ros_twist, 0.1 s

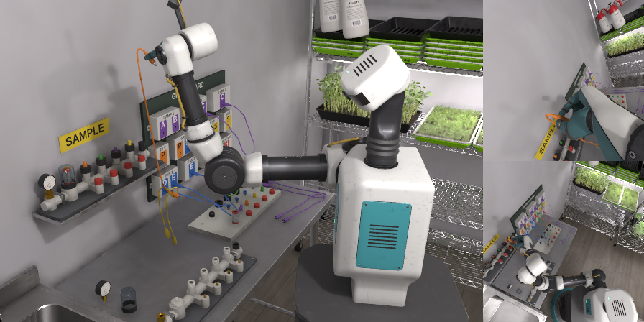R 556 -290 690, 89 -20 -41, -22 -98 0, 0, tips 15 36 124, 16 57 125, 6 45 62, -10 43 56, -22 42 51. Base. Camera 140 985 975, 13 -91 -40, -99 -14 0

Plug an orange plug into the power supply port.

twist: {linear: {x: 0.039, y: -0.017, z: -0.027}, angular: {x: 0.00, y: 0.01, z: 0.17}}
gripper: {position: 0.000}
thumb: {thumb_x: 0.000, thumb_y: 0.000, thumb_z: 0.000}
index: {index_x: 0.000, index_y: 0.000, index_z: 0.000}
middle: {middle_x: 0.000, middle_y: 0.000, middle_z: 0.000}
ring: {ring_x: 0.000, ring_y: 0.000, ring_z: 0.000}
little: {little_x: 0.000, little_y: 0.000, little_z: 0.000}
cmd_vel: {linear: {x: 0.000, y: 0.000}, angular: {z: 0.00}}
